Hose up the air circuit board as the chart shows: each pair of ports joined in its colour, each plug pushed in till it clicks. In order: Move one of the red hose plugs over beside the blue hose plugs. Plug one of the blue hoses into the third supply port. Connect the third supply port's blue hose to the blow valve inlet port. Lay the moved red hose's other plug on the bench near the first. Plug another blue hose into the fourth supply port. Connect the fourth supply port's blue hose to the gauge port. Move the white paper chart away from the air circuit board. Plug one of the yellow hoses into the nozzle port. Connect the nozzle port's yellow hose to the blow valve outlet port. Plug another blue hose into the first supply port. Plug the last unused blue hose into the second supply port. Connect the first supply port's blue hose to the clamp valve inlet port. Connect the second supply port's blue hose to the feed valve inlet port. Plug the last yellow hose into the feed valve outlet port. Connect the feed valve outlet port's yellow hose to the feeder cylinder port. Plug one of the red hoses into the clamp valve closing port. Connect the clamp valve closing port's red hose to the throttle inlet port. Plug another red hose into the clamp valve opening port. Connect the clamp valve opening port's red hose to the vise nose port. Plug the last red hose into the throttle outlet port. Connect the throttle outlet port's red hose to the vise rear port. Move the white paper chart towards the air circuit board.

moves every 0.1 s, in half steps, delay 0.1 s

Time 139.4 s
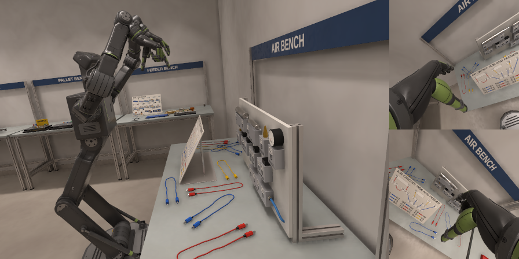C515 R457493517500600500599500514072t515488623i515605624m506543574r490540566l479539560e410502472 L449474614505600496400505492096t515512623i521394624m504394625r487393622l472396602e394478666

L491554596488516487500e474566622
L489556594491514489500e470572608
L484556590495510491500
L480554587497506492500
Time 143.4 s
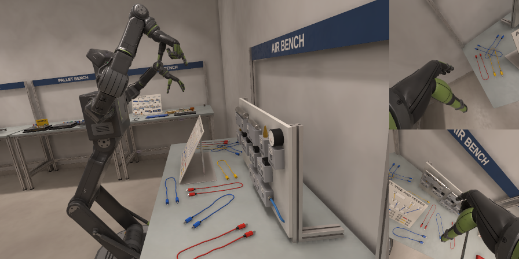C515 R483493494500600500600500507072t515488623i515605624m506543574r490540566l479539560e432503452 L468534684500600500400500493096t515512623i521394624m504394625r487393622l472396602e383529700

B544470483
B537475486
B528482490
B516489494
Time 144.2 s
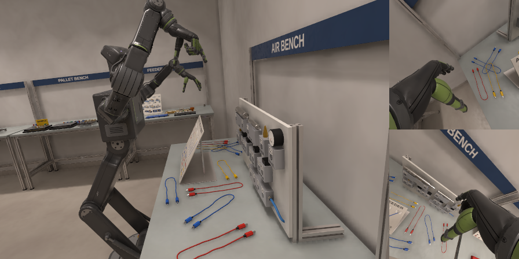C515 R495492479500600500600500502072t515488623i515605624m506543574r490540566l479539560e445502439 L490534670501600500400501498096t515512623i521394624m504394625r487393622l472396602e407530688

hold
hold
hold
hold
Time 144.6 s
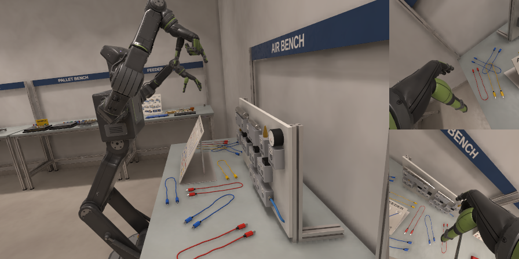C515 R498493478500600500600500502072t515488623i515605624m506543574r490540566l479539560e445503439 L492534669500600500400500498096t515512623i521394624m504394625r487393622l472396602e408530688

hold
hold
hold
R504520491501504494500t500505502i500490502e484514483
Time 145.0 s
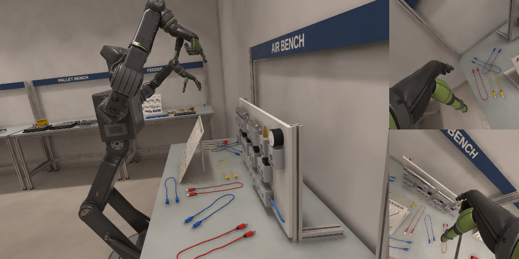C515 R497492479500600500600500502072t515488623i515605624m506543574r490540566l479539560e445503439 L491534669500600500400500498096t515512623i521394624m504394625r487393622l472396602e408530688

R507544480501508487500t500512501i500483498e465528465
R509570467500512482500t500511501i500484497
R513590462497516478500t500511499i500487489
R517602459493520479500t500510494i501488484
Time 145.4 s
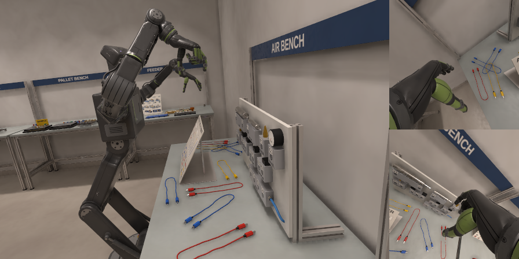C515 R500507473512599498599488494050t515500624i515586620m506543574r490540566l479539560e437513430 L491534669500600500400500498096t515512623i521394624m504394625r487393622l472396602e408530688

R517604461489522482500t500512487i501489487
R518602465488524486500t500512484i501490493
R518602465487526489500t501511488i501492499
R520602462488530493500t501512493i500495500
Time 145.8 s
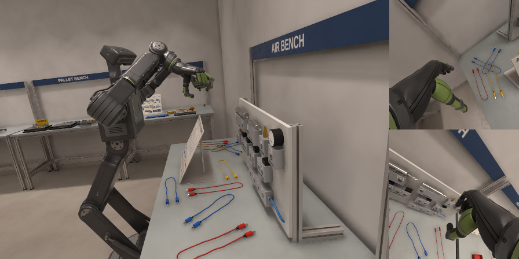C515 R505529465522597487594476478027t516515609i517572608m506543574r490540566l479539560e428524424 L491534669500600500400500498096t515512623i521394624m504394625r487393622l472396602e408530688

R519602460488532495500t500503499i500498499
R519602460489534498500t501509497i502490496m500500498r500501498l500500498
R519602460490536502500t500501499i500499500m501500500r500501500l501500500
R519602460493538504500t501502499m500500501e524512507
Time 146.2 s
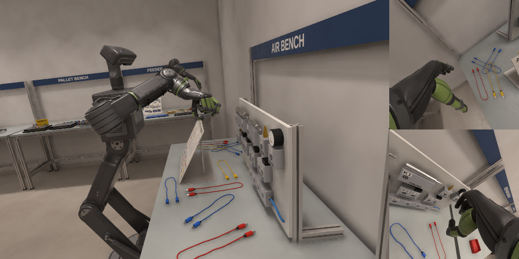C515 R509552456518595474586472457015t517524606i518565606m506543573r490541565l479539559e429529424 L491534669500600500400500498096t515512623i521394624m504394625r487393622l472396602e408530688

R519600458497538503500t500501500i500501501m500500501r500500501l500500501
R518600457499538502500t500501501i499502501
R518602457503540503500i500501500
R517600453507540502500 L498498499
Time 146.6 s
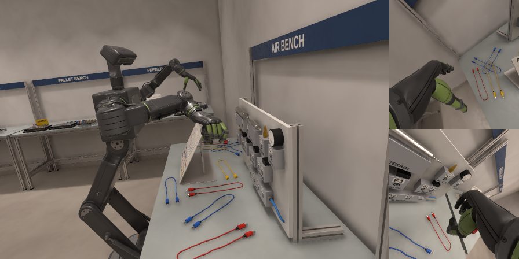C515 R513574447507595470571474434016t517525607i517568608m506543574r490541566l478539560e435533426 L491534669500600500400500498096t515512623i521394624m504394625r487393622l472396602e408529688

R517598453508538500500
R515598451510536498500
R515598451512536497500
R515598449515534494500
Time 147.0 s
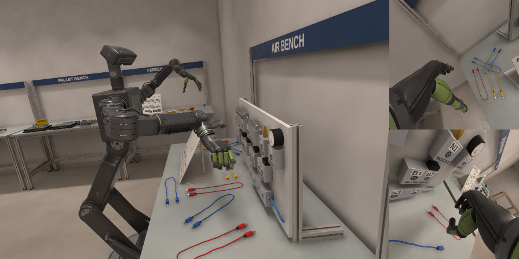C515 R517596436499597477549480415016t517525607i517569607m506543574r490541566l478539560e441539429 L491534669500600500400500498096t515512623i521394624m504394625r487393622l472396602e408529688

R515600451517532492500e517526512
R511598452518530489500e517524512
R511596452518528488500
R509588459515522486500
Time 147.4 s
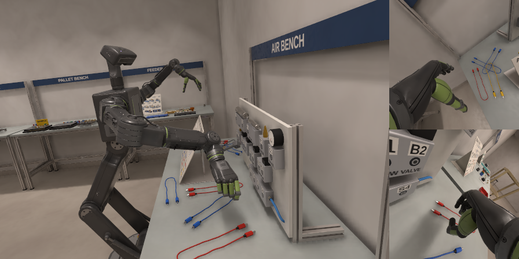C515 R520618426502599489527489404016t517525607i517569607m506543574r490541566l478539560e445545432 L491534669500600500400500498096t515512623i521394624m504394625r487393622l472396602e408530688

R505574470511518487500
R502556483508512492500
R500538490505508495500
R499518496
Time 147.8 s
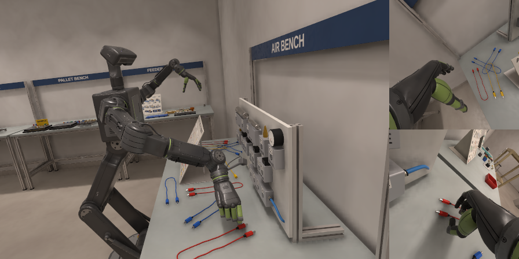C515 R522631422507600495517494402016t517525607i517569607m506543574r490541566l478539560e446551434 L491534669500600500400500498096t515512623i521394624m504394625r487393622l472396602e408530688

R500504500500502498500
R500498500
hold
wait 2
R496496499
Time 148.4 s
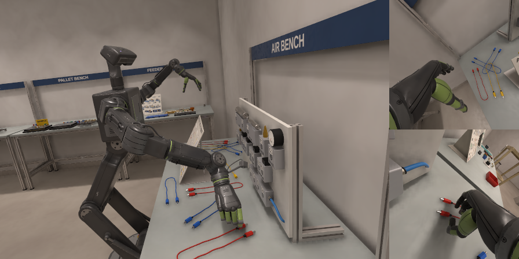C515 R522632422508600495516494401016t517525607i517569607m506543574r490541566l478539560e447551435 L491534669500600500400500498096t515512623i521394624m504394625r487393622l472396602e408530688

hold
R498496499
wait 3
R498498500
Re496516501
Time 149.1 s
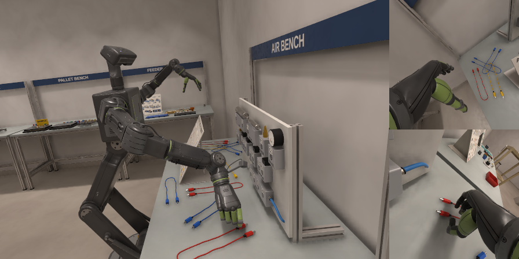C515 R522632421508600495516494401016t517525607i517569607m506543574r490541566l478539560e446551434 L491534669500600500400500498096t515512623i521394624m504394625r487393622l472396602e408530688

Re488528501
Re486532501
Re488530503
Re491532504
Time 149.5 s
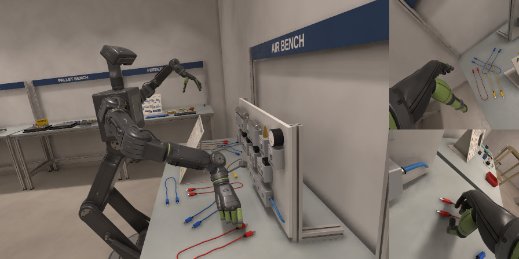C515 R522631422508600495516494402016t517525607i517569607m506543574r490541566l478539560e444557434 L491534669500600500400500498096t515512623i521394624m504394625r487393622l472396602e407529688

Re489532505
Re489532507
Re490532509
R498500500e490532509
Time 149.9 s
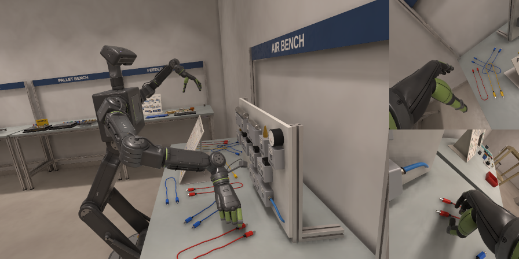C515 R522631422508600495516494402016t517525607i517569607m506543574r490541566l478539560e441564436 L491534669500600500400500498096t515512623i521394624m504394625r487393622l472396602e408529688

Re490532511
Re491532513
hold
hold
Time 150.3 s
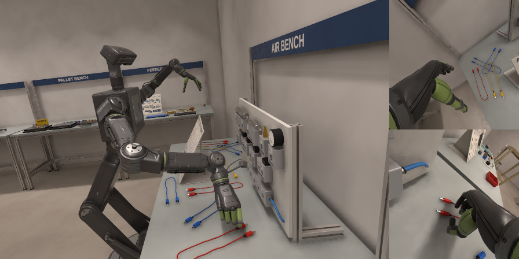C515 R522631422508600495516494402016t517525607i517569607m506543574r490541566l478539560e439569438 L491534669500600500400500498096t515512623i521394624m504394625r487393622l472396602e407529688

hold
R490514492502502501500
R483530488504502501500
R490532492504502501500
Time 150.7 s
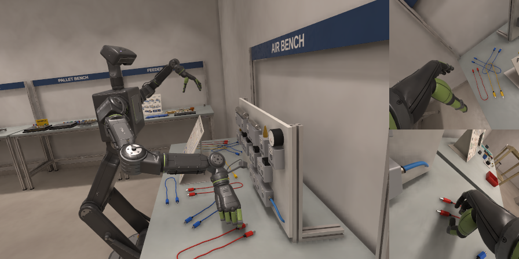C515 R520634421507600496515495401016t517525607i517569607m506543574r490541566l478539560e438570437 L491534669500600500400500498096t515512623i521394624m504394625r487393622l472396602e407529688

R502522500504502501500
R519510510
R526504512e528500516
R521506509
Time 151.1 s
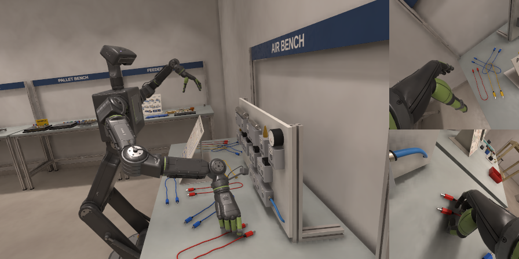C515 R522638421507600498515497401016t517525607i517569607m506543574r490541566l478539560e442571440 L491534669500600500400500498096t515512623i521394624m504394625r487393622l472396602e408530688

R509508504
R502506501
R498506500
Rt502499501
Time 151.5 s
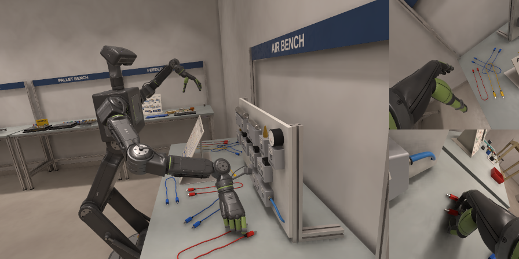C515 R525639422507600498514497401016t516525606i517569607m506543574r490541566l478539560e444571442 L491534669500600500400500498096t515512623i521394624m504394625r487393622l472396602e408530688

hold
Rt502504501i500495500
hold
hold
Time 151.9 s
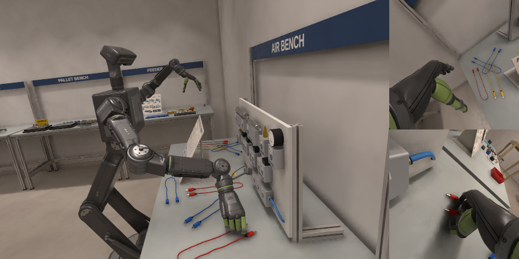C515 R525639422507600498515497401013t516527606i517567607m506543574r490541566l478539560e444571442 L491534669500600500400500498096t515512623i521394624m504394625r487393622l472396602e408530688

Ri501495501
Rt501502501
Ri501495500
R498504499t500503501i500495500
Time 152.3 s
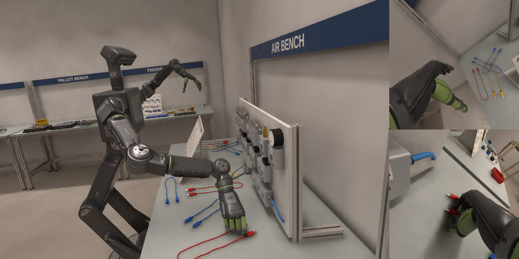C515 R525639422507600498515497401007t517530606i518561608m506543574r490541566l478539560e444571442 L491534670500600500400500498096t515512623i521394624m504394625r487393622l472396602e408530688

R498500499t500503500i500495500
R498492499t501502500i499500500
R497484497t501507496i501493495m500500499r500500499l501500499
R497474497t502515492i503485490m500500497r500500497l501500497
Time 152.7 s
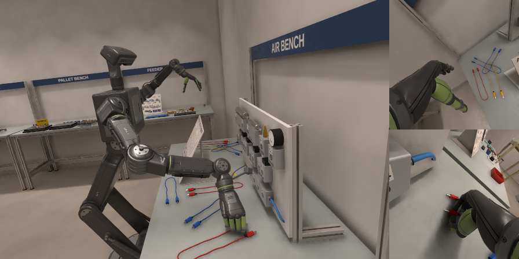C515 R525638423507600498515497401005t518532607i518559608m506543574r490541566l478539560e443571441 L491534669500600500400500498096t515512623i521394624m504394625r487393622l472396602e408530688

R498468499t502521488i504480486
R498470500t502519489i504482488m500500497r500500497l501500497
R498480500t502521489i503481488m500500497r500500497l501500497
Rm500500497
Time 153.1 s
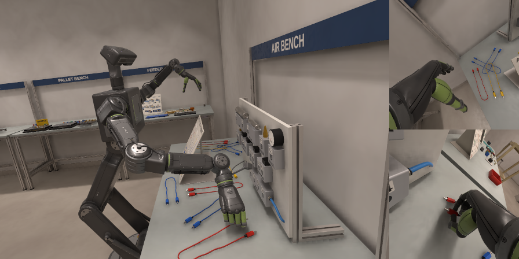C515 R525633422507600498515497401000t518535605i519557607m506543570r490540563l479539556e443569439 L491534669500600500400500498096t515512623i521394624m504394625r487393622l472396602e408530688

Ri504480487m500500497r500500497l500500498
Rt502520488i504480486m500500497r500500497l500500498
hold
Rm500500497r500501497l500501498e498512507
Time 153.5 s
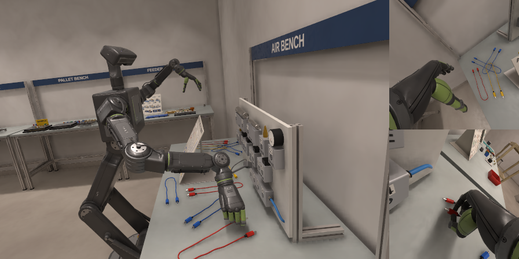C515 R525632422507600498515497401000t518535606i519557608m506543567r490540559l479539553e443569439 L491534669500600500400500498096t515512623i521394624m504394625r487393622l472396602e408530688

Re495524512
Re493528514
Ri504480485m500501498r499501499l500501499e494530516
Re494530518
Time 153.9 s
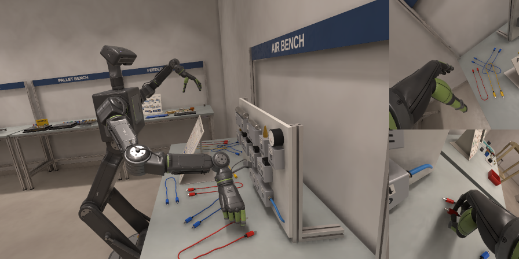C515 R525632422507600498515497401000t518535606i519557608m506543564r491541557l479540552e441574442 L491534669500600500400500498096t515512623i521394624m504394625r487393622l472396602e408530688

Re495526515
Rm500501500r500502499l500501500
hold
hold
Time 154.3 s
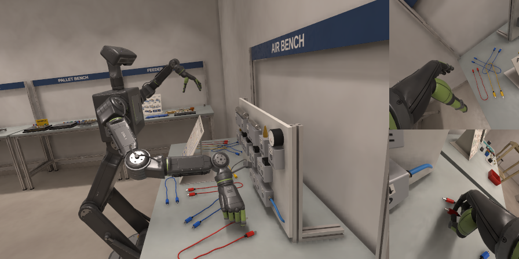C515 R525632422507600498515497401001t518535606i519557608m506545563r490543556l478541551e441577444 L491534669500600500400500498096t515512623i521394624m504394625r487393622l472396602e408530688

R489478498510498498500
R475456500522496497500e471464458
R451440500534492498500
R426436501543486500500
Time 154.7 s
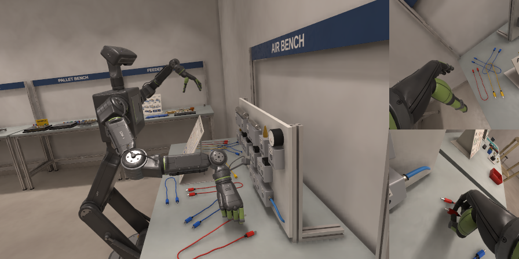C515 R522627423508599508517507402001t518535606i519557608m506545563r490543556l478542551e434571436 L491534669500600500400500498096t515512623i521394624m504394625r487393622l472396602e408530688

R411440505541476500500
R406450510535468500500
R416464512522466499500
R431476513512470499500
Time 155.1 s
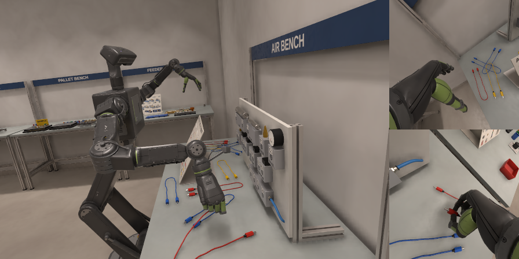C515 R503616425504594535534532412001t518535606i519557608m506545563r490543556l478542551e414551423 L491534669500600500400500498096t515512623i521394624m504394625r487393622l472396602e408530688

R450486514506476501500
R462492513504480499500
R454496515501474498500
R437498519497466497500
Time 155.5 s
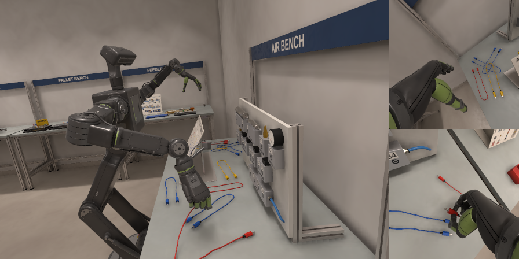C515 R493614428498592538550534420001t518535606i519557608m506545563r490543556l478542551e412524421 L491534669500600500400500498096t515512623i521394624m504394625r487393622l472396602e408530688

R418506526492458492500
R407514533487452489500
R410522538487456487500e453478503
R423526541487460487500e437518493
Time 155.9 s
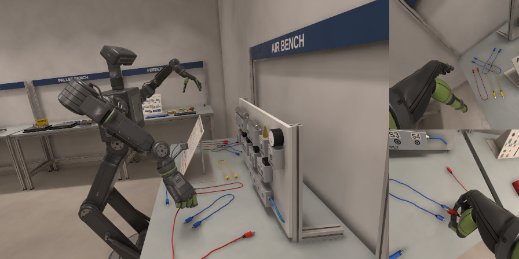C515 R475616434493595529575525438001t518535606i519557608m506545563r490543556l478542551e407509424 L491534669500600500400500498096t515512623i521394624m504394625r487393622l472396602e408529688

R441528537489466488500e442530491
R460522524490478492500
R477516516493488496500
R482512511495490497500e483516498
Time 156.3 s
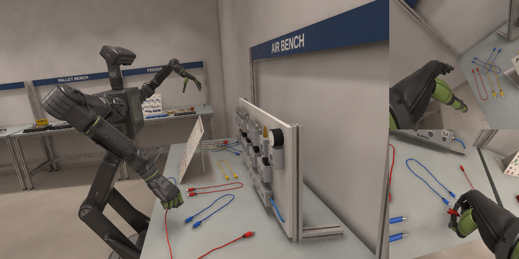C515 R464621440496598520587514453001t517535606i519557608m506545563r490543556l478542551e399514423 L491534669500600500400500498096t515512623i521394624m504394625r487393622l472396602e408530688

R484512510495490495500e470522497
R483510508495492495500e460530497
R482510511495492495500e451540500
R482510511495490495500e445544503
